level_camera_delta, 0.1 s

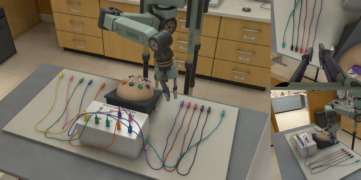R 138 782 957, 21 97 -9, -96 23 16, 18. Base. Camera 896, -1 62 79, 100 2 0

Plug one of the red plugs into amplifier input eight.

R539520512525513510500
